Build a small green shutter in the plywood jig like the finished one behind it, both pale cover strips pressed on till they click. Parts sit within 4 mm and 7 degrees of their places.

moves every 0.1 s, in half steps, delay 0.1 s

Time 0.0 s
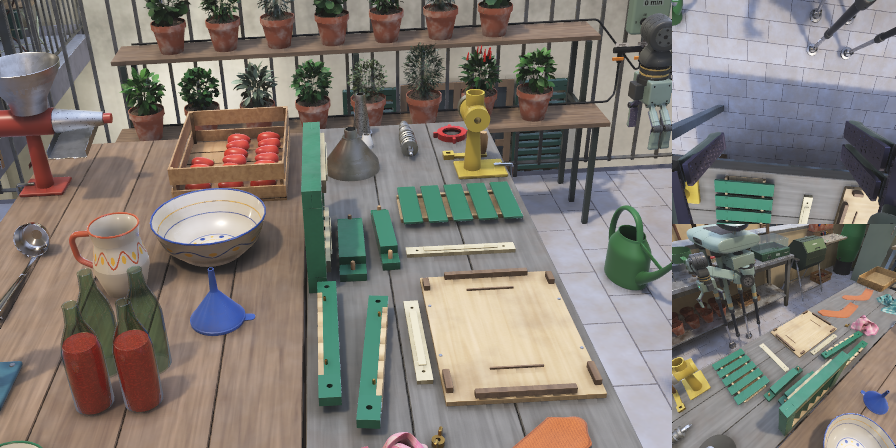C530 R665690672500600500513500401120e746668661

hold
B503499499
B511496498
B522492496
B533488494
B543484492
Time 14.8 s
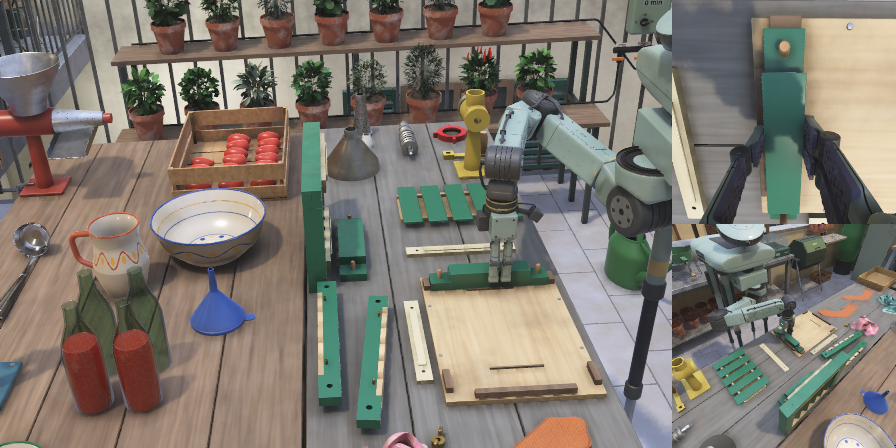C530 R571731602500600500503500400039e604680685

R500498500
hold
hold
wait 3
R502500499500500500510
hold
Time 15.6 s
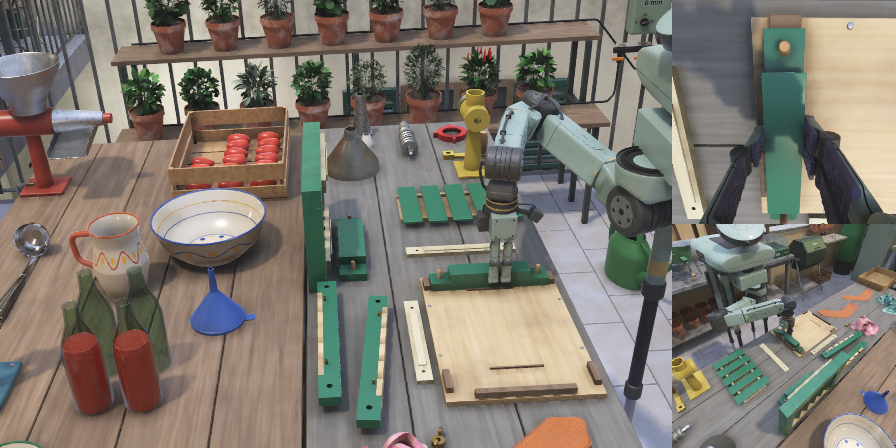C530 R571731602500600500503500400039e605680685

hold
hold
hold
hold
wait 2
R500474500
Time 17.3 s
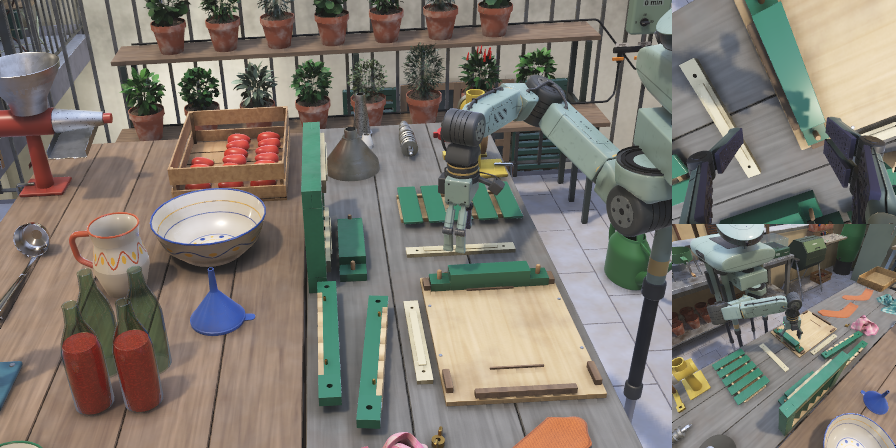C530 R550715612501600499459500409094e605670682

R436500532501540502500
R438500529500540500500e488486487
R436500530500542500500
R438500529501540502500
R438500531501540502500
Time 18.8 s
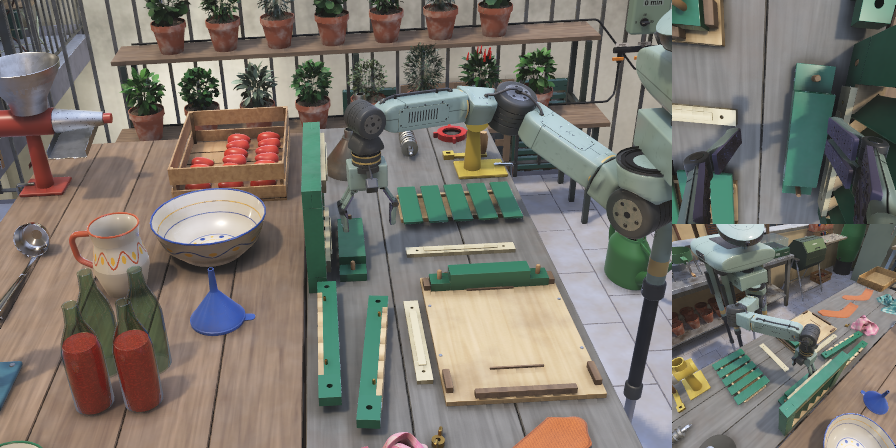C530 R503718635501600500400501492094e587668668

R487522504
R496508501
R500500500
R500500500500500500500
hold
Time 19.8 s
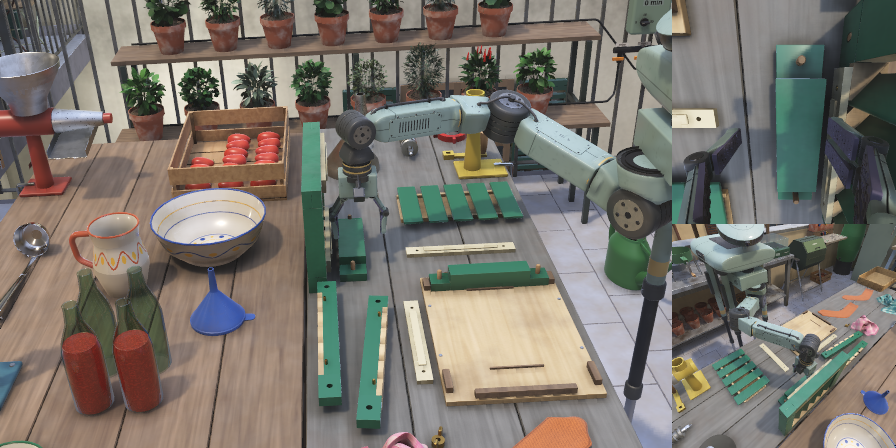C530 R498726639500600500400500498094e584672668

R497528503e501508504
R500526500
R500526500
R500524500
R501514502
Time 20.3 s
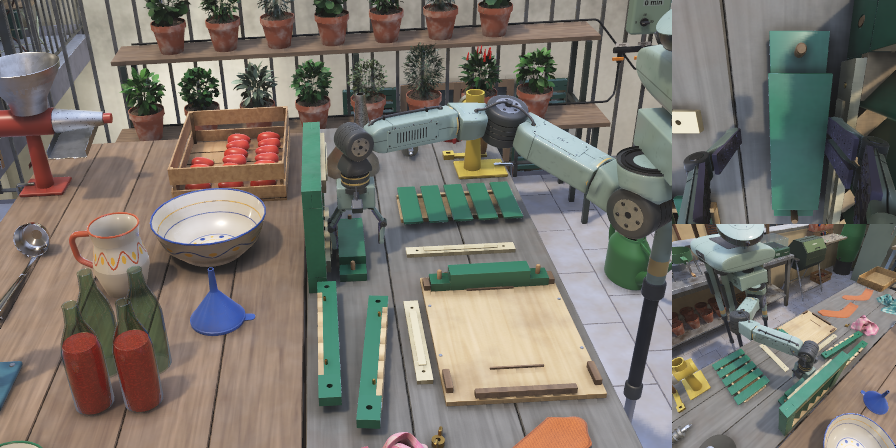C530 R497733640500600500400500498094e583676668

hold
R500500500
R500500500500500500460
R500500500500500500460
R500500500500500500460
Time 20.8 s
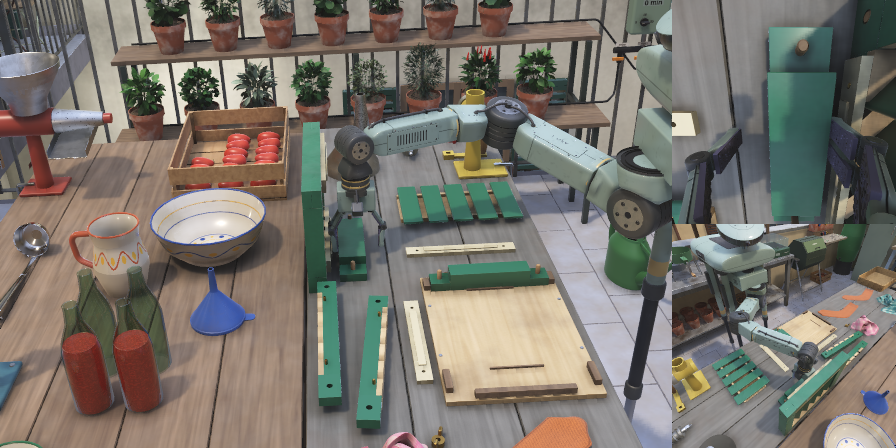C530 R497734640500600500400500498090e583677669

R500500500500500500463
hold
hold
hold
hold
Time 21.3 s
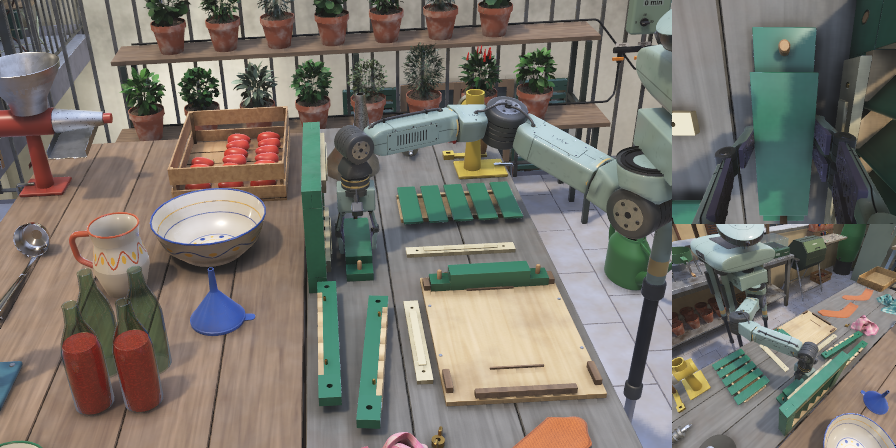C530 R497734640500600500400500498060e583677669

hold
hold
hold
hold
R500472500
R502442499
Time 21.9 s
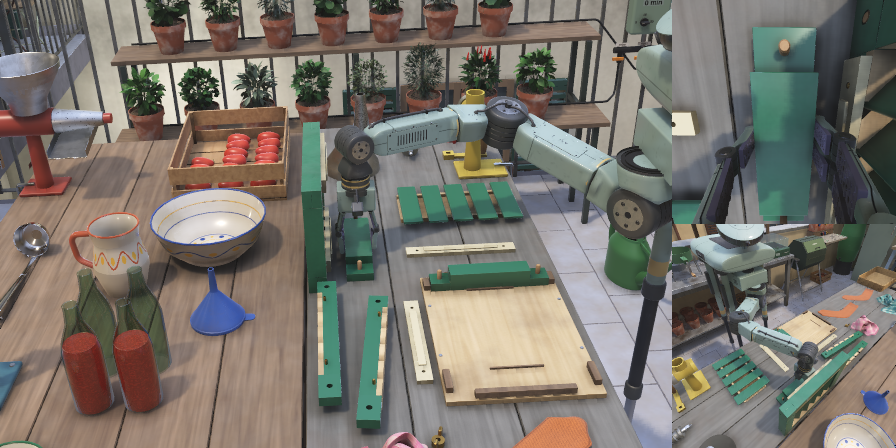C530 R497734640500600500400500498059e583677669

R506412492500498500500e504456486
R515402479500492500500e507448483
R530412453502480501500e513450488
R546438430502472499500e515466495
R557460412502466499500e514472498
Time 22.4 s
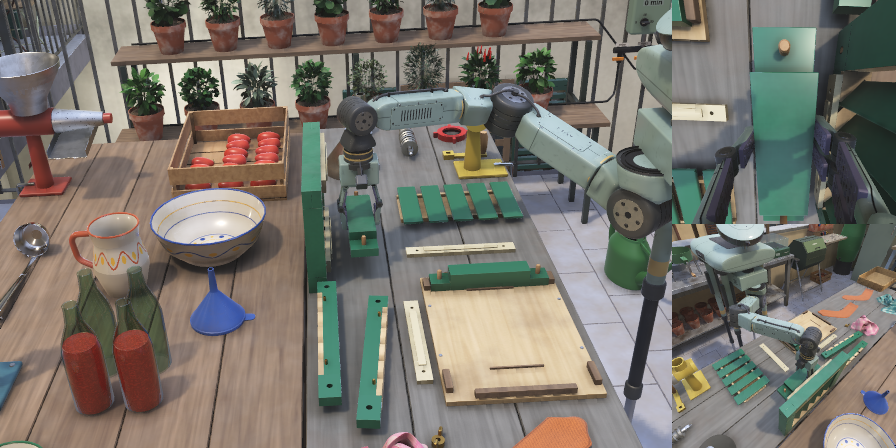C530 R502714634499600500401499489059e586665666

R564478406500462500500e513480500
R565490403500460500500e508486500
R565496403499460498500e501492496
R563500404499462498500e491498490
R564502401500462500500e478520490
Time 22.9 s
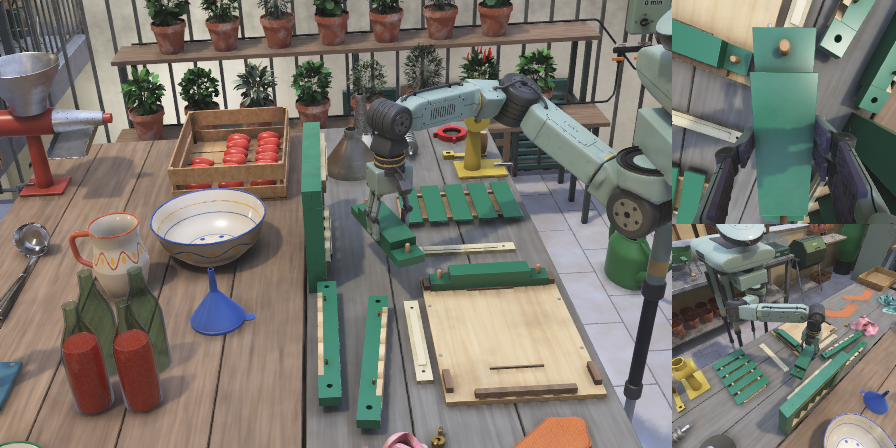C530 R516710612499600501408499460059e588662666

R566500401500460500500e471524486
R563498404500462500500e470512478
R563498404500462500500e472498469
R565500403500462500500e472494462
R565498403500462500500e470492457
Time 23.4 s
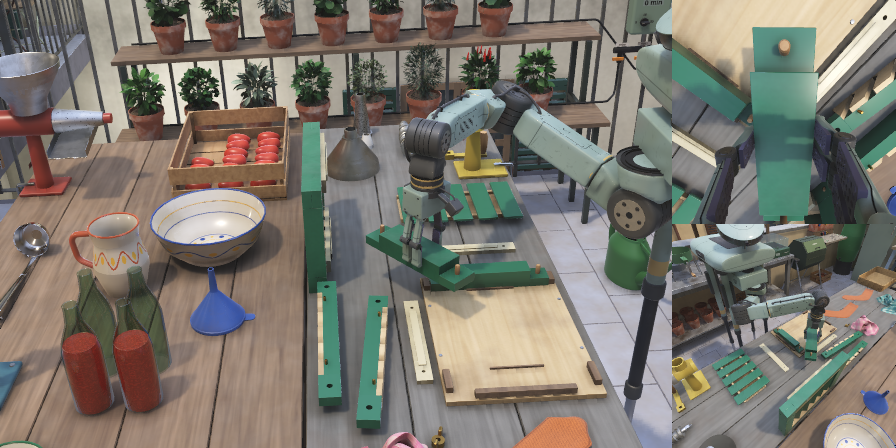C530 R532710587498600501427500431059e582664661

R565498403500460500500e466492450
R563498404500460500500e464494444
R564498401500462500500e465492438
R563498404500462500500e467490431
R563498404501462502500
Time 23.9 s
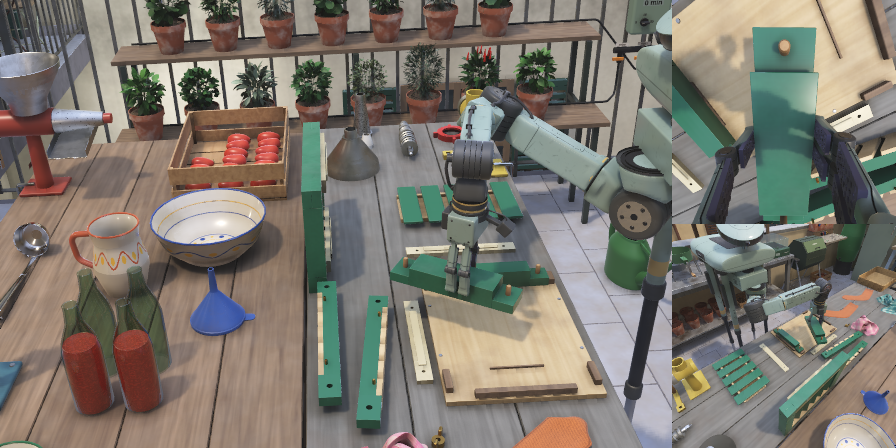C530 R551710560498600501458500409059e571662644

R562502406501462502500
R562506406498464501500e461518418
R559516411498464501500e458536416
R553528419500468500500
R544544432500472500500
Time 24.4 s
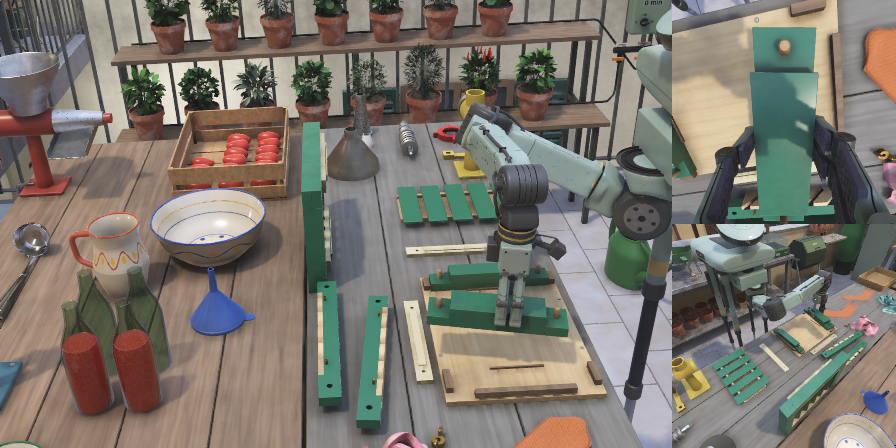C530 R565711539496600500486500401059e564665627

R534554448498480501500
R521558471498488501500
R509548487
R501528498500498500500
R500510500
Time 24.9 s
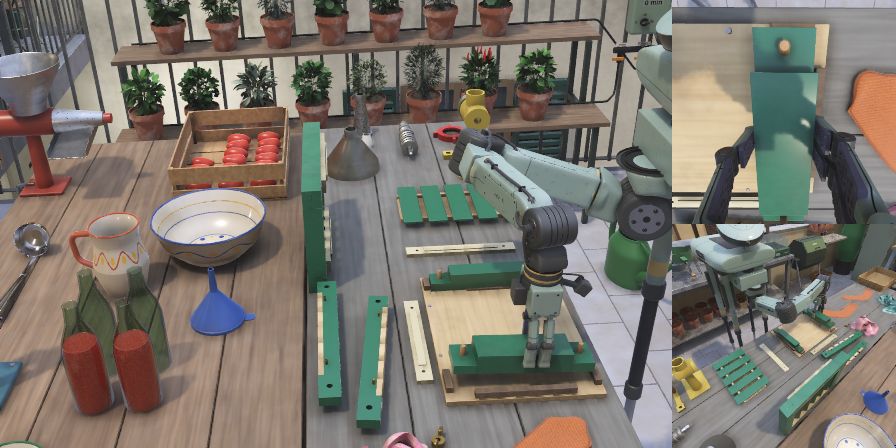C530 R573724527496600500502500400059e559671616

hold
hold
hold
R499498496
R500500492
R500504492
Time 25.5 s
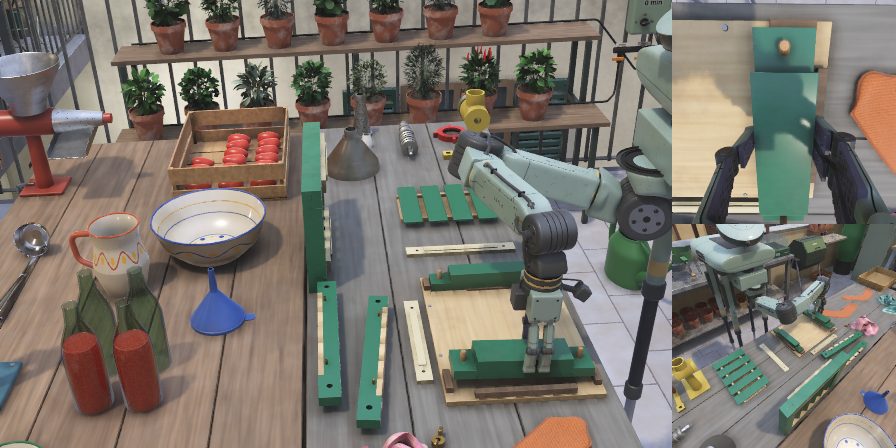C530 R572726526496600500503500400059e559672615

R500506492
R503508495
R503508497
R504508499
R501506498499500498500
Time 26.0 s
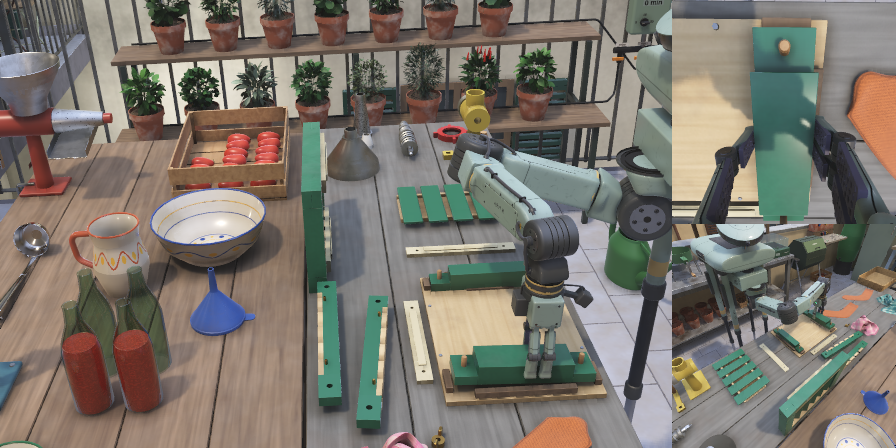C530 R573728525496600500503500400059e558673614

R501506498e500500500
R499506498499500496500e500502500
R499506498501500496500e498504501
R499508498501500496500e496508501
R500510500e498508499
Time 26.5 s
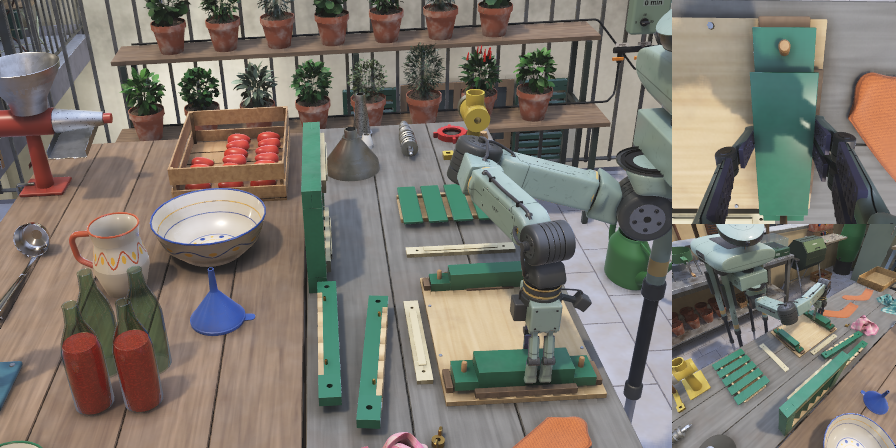C530 R573730525499600500503500400059e558674613

R500510500499500498500e499506502
hold
hold
R500498500
hold
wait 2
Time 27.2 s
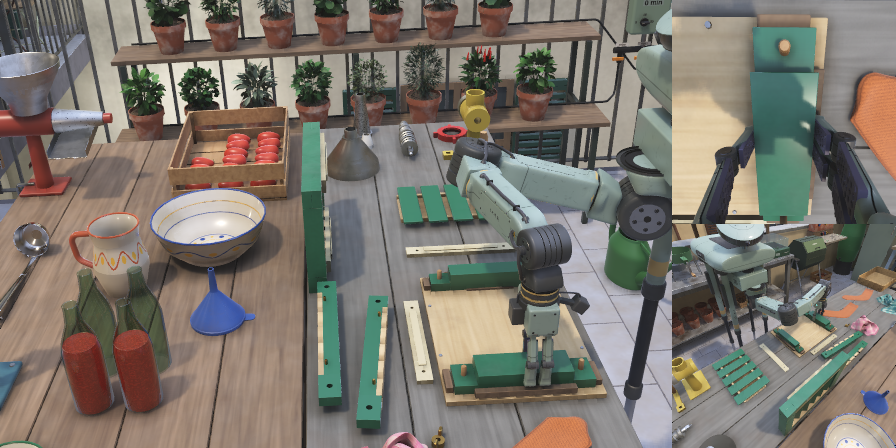C530 R573731524500600500503500400059e558675614

hold
hold
R500500500500500500510
hold
hold
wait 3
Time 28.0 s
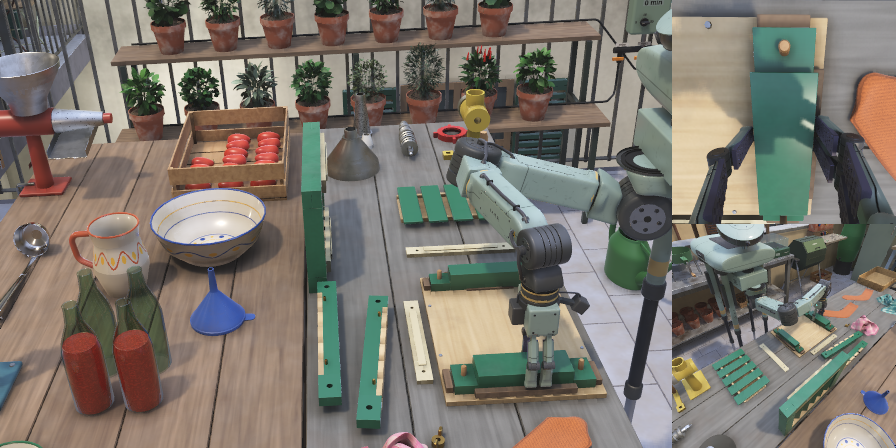C530 R573731524500600500503500400070e558675613

R500472500
R496446501500498500500
R483432505500490500500
R464440511500478500484
R446456516500468500500
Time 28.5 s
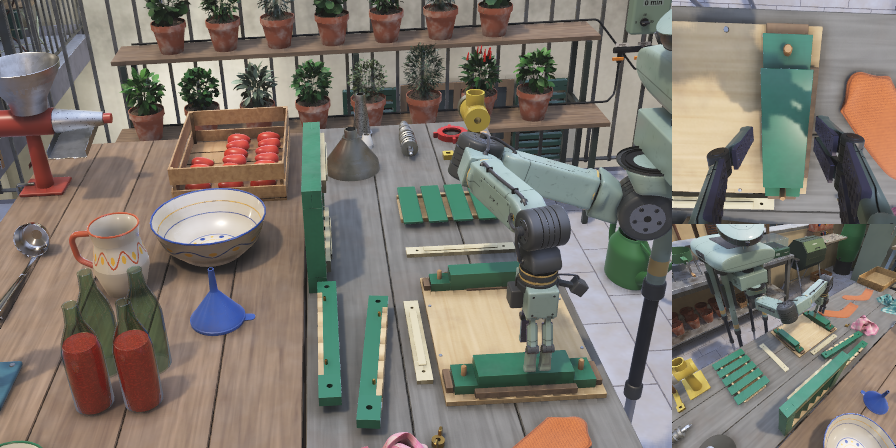C530 R570721525500600500507500400070e559672614

R437472519500462500500
R433484520500460500500e498510515
R431490521500460500500e498512515
R433494520501460502500e498510509
R434498518501460502500e498510509
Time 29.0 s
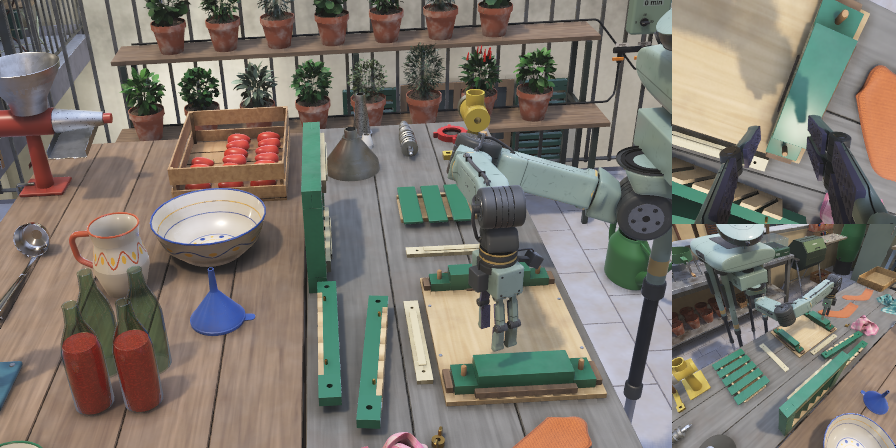C530 R552715530501600500543499410054e558675618

R433498520501460502500e504492513
R431500521501460502500e506486513
R433498520501460502500e502496508
R435500520500460500500e499508502
R435502520500460500500e498510499
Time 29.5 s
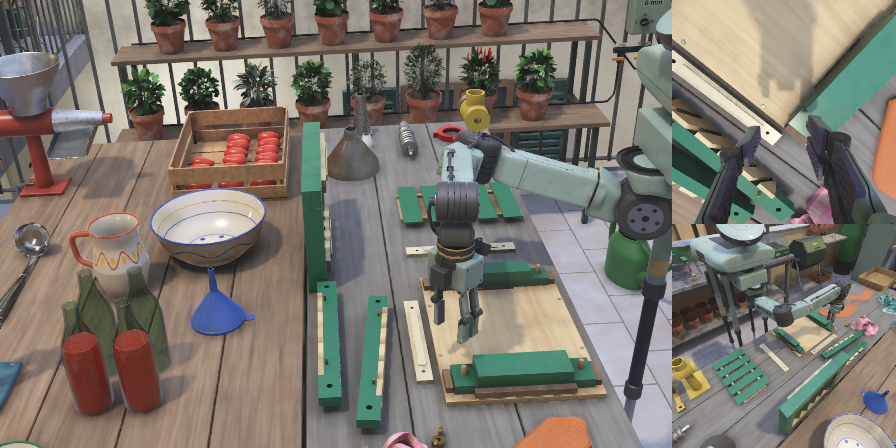C530 R537715535500600500569500428054e559674620

R433502520501458502500
R434500518501458502500
R432502518501458502500
R433504520501460502500
R433506520499460502500e497504490
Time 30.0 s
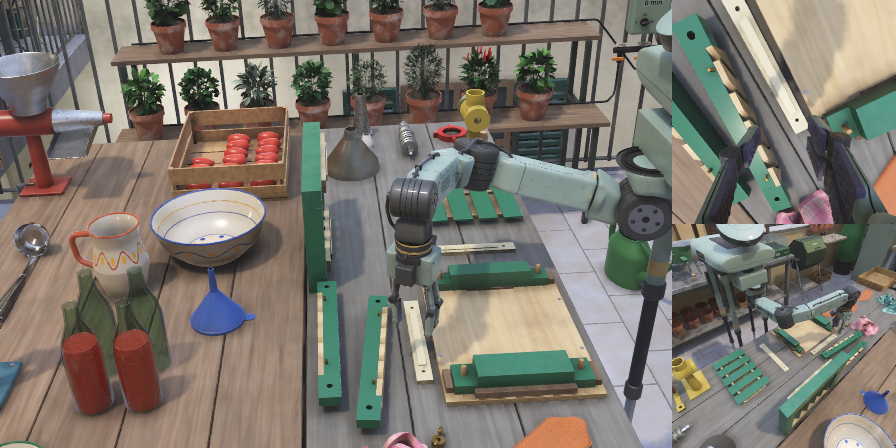C530 R520715540500600500591500458054e558677619

R433508520498460501500
R435512520500462500500
R448520516501470502500
R467522508501480502500
R484516503501488502500
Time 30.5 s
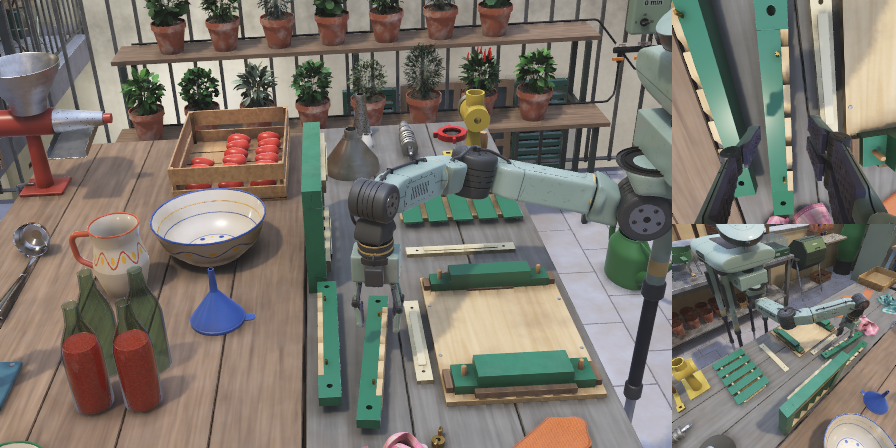C530 R504718545501600500599499487054e557680615

R494506502
hold
hold
R501518489
R501538481
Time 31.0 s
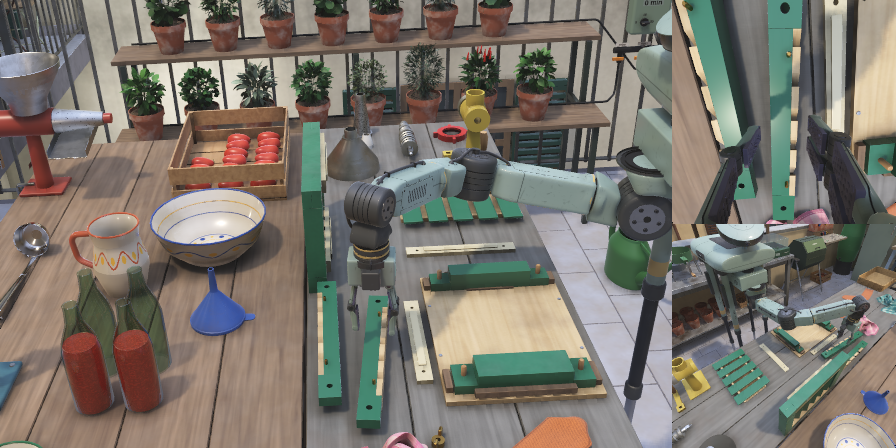C530 R503720545500600500600500491054e556681614

R500552479e496520493
R498550486
R500544492
R499538496
R500522500
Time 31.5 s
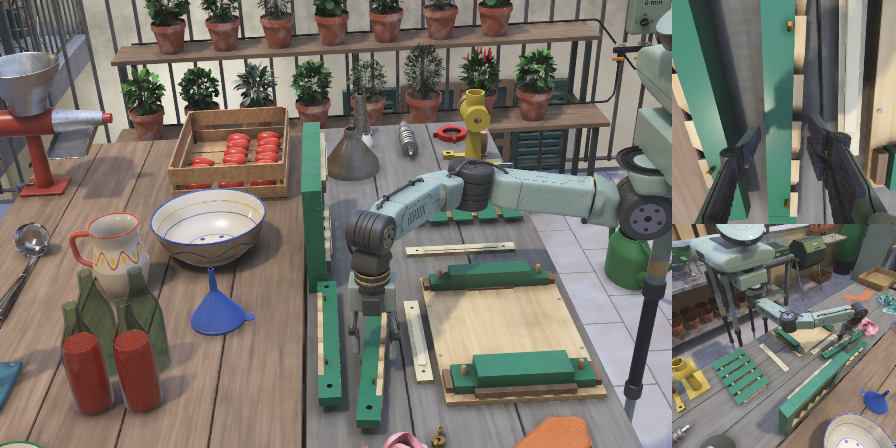C530 R503732541500600500600500491054e555686613

hold
hold
R500500500498500501477
hold
hold
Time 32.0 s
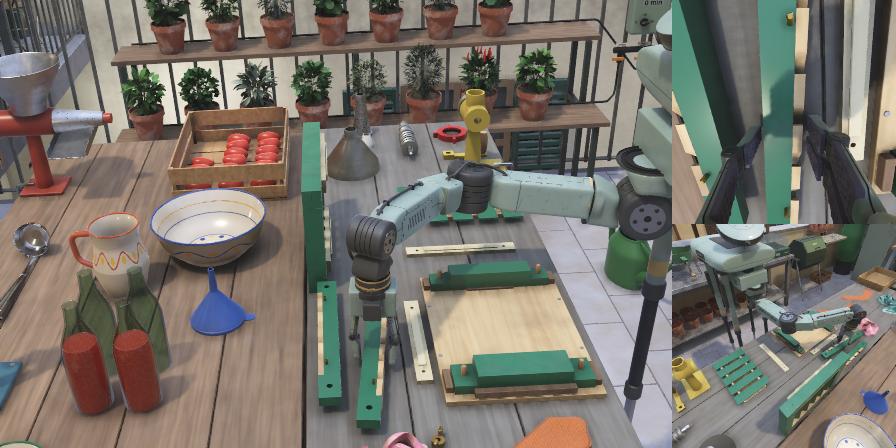C530 R503734541500600499600500491046e555688614

hold
hold
hold
hold
hold
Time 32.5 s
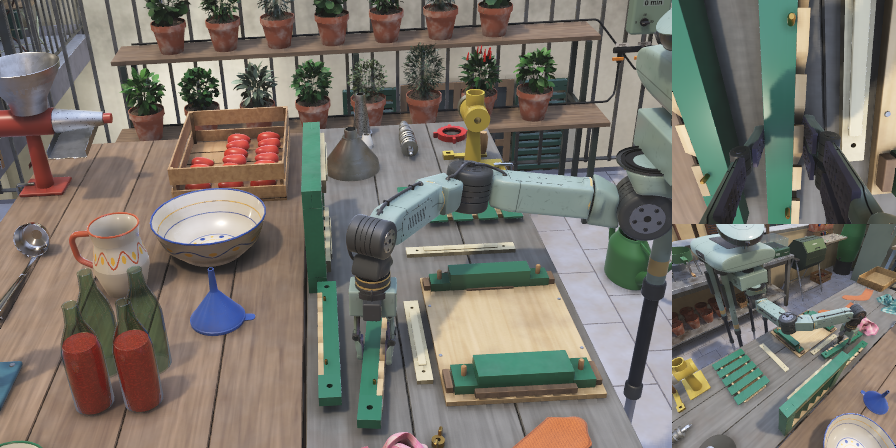C530 R503734541500600499600500491040e555688614

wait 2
R500472500
R500442500
R507410504e508448493
R518400511
R543410527500496500500
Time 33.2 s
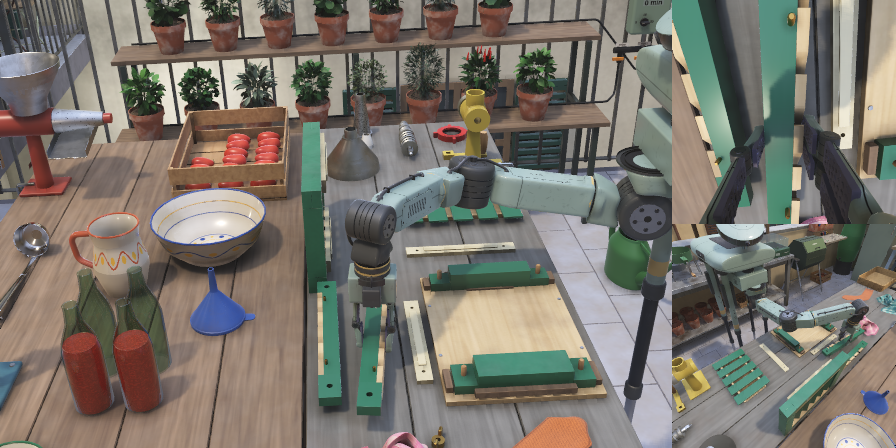C530 R503724541500600499600500491039e556683613

R568436540500492500500e521448565
R586466551502490499500e526460586
R594484555501492498500e528478592
R596502555501492498500e525500589
R591516554501492498500e525510582
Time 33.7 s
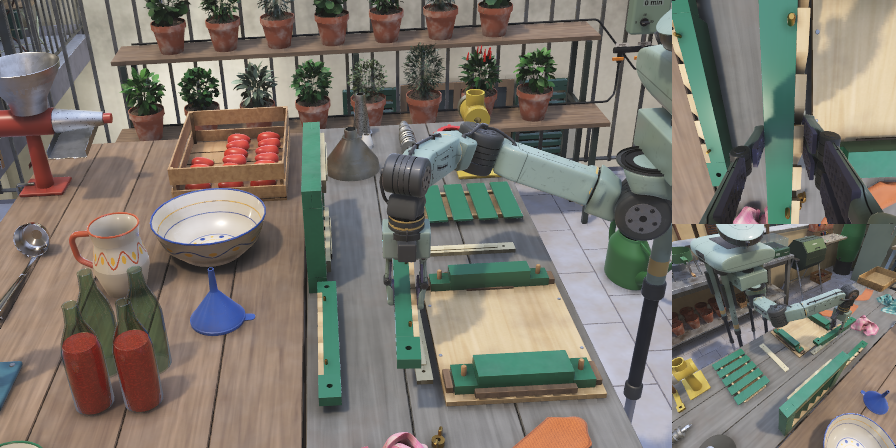C530 R520709552499600500600501497039e561672629

R578534545501492498500e521522571
R563550535499494498500e518528559
R538554522499496498500e509528537
R518550511e504522522
R505532503
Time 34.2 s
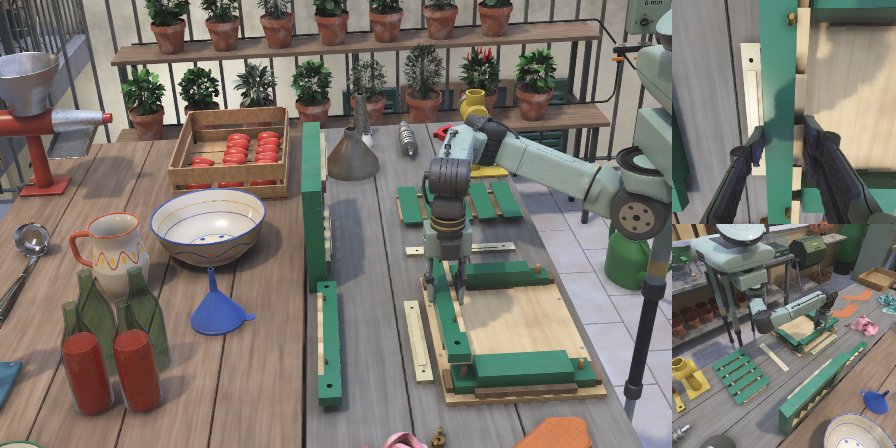C530 R538718562499600500600501502039e566677646

hold
hold
hold
R502500501
R506502500
R508506500
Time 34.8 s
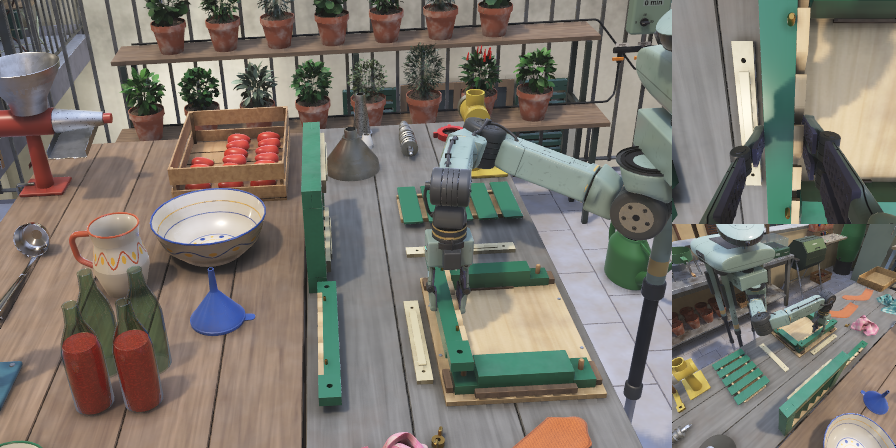C530 R539722563500600500600500503039e566678647

R508508500
R506508500
R504508501
R502508501
R501508502
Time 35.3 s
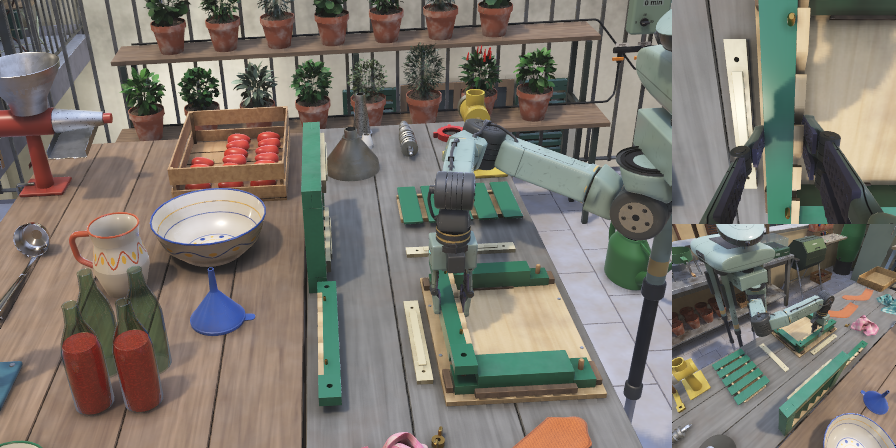C530 R541724562500600500600500503039e566680648

R499504502
R498502501
R499500498
R501500496
R501500498
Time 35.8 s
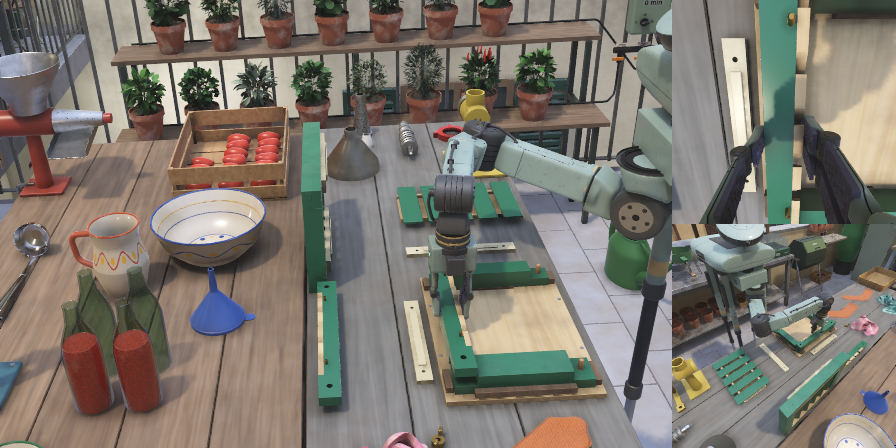C530 R541726563500600499600500503039e566681648

R502500501
R502502501
R501506502
R500510500
R500510500
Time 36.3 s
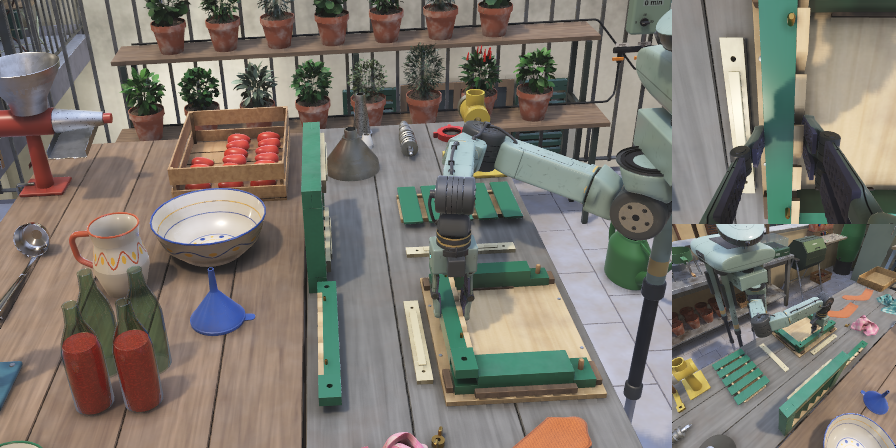C530 R541727563500600500600500503039e566681648

R500510500
R500510500
R500512500
R500510500
R500508500
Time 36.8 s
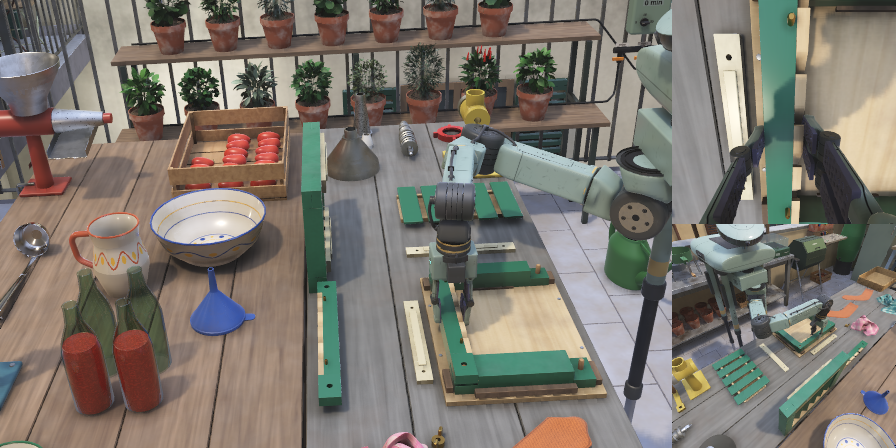C530 R541730562500600500600500503039e566683649

R500504500
hold
hold
R500500500
R500500500500498500514
hold
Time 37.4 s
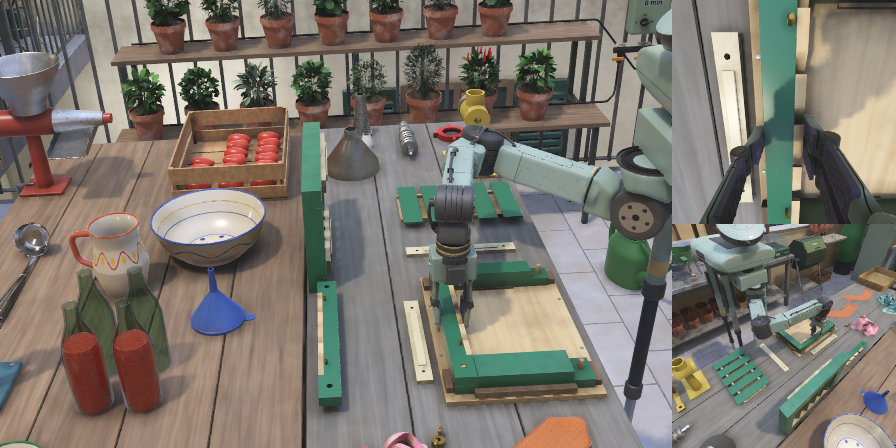C530 R541731562500600500600500503040e566683649

hold
hold
hold
hold
R500476500e503480497
R498452501
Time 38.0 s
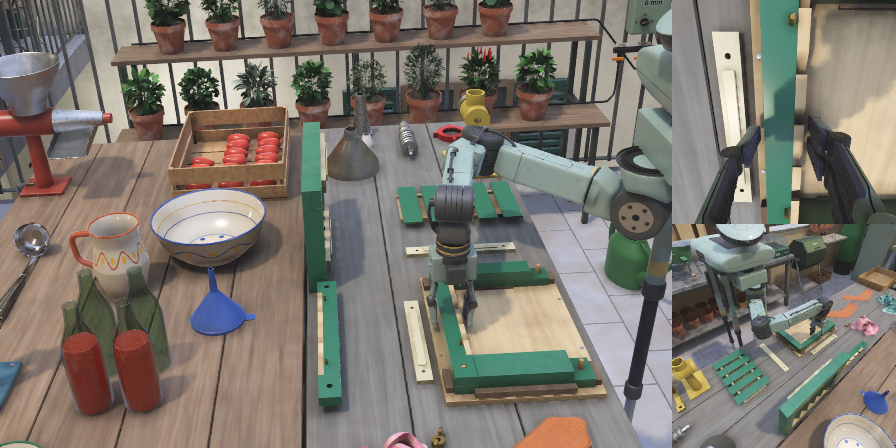C530 R541731562500600500600500503054e566684649

R483436499
R464438498
R434452497
R411468495e486482460
R398482495
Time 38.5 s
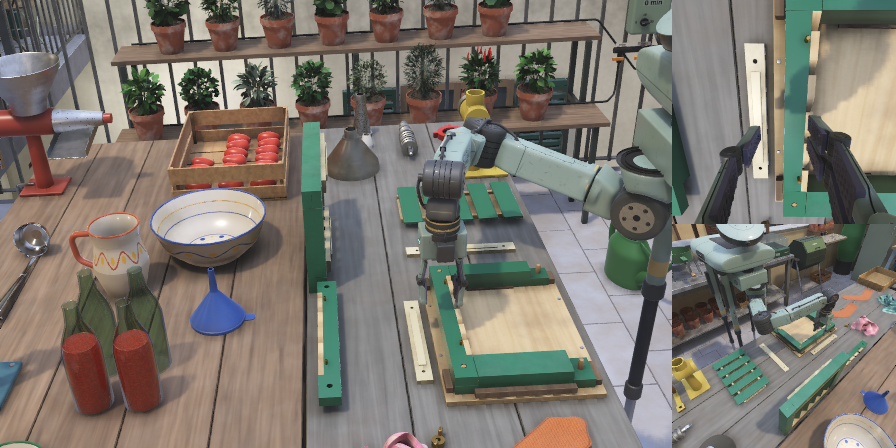C530 R534717562500600499600500503054e565677644

R392490495
R394498494
R394502496501502502500e482496439
R396504496
R396504496
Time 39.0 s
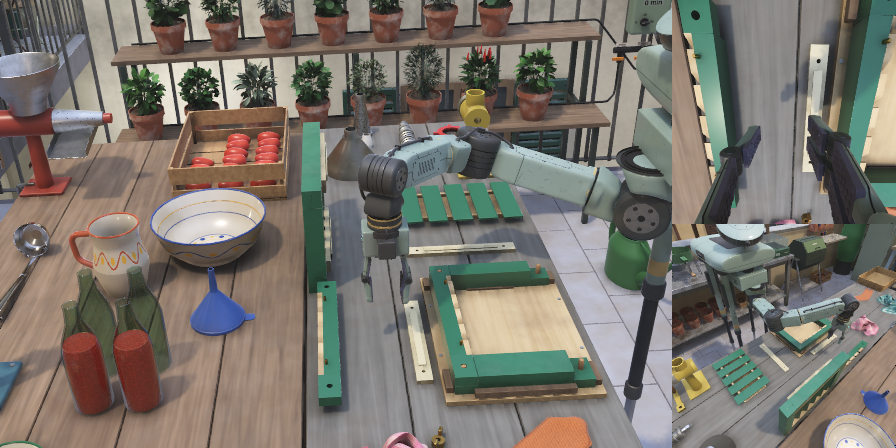C530 R505714561501600499600499503054e559676626

R400510494
R405516495
R428522497
R456524499
R477518499
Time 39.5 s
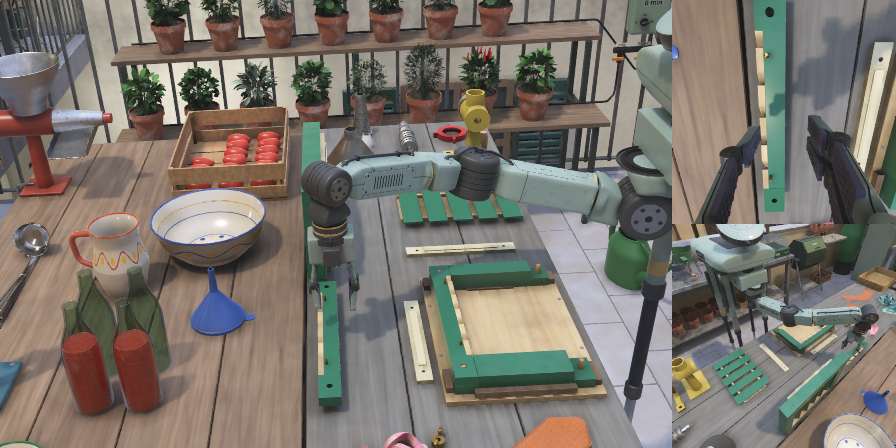C530 R484717560501600499600499503054e557678608

hold
hold
hold
R500520492
R499540482
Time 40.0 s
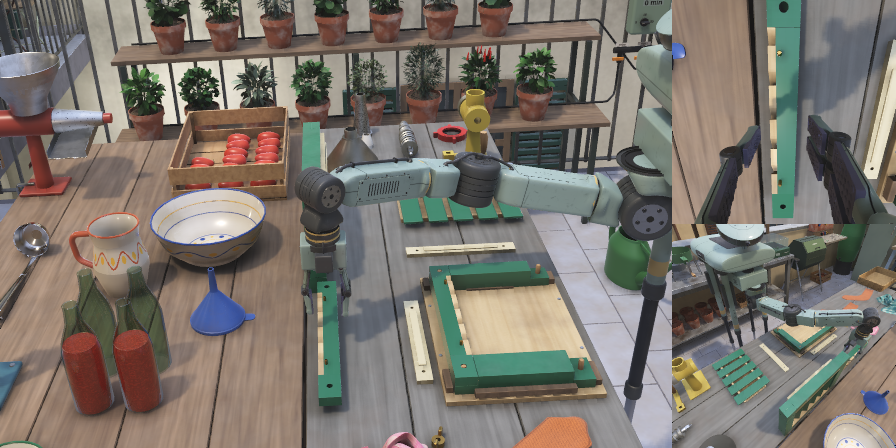C530 R481719560500600500600500503054e556679605

R500552479e495518497
R500550485
R500546494
R499538498500500500500
R500522500
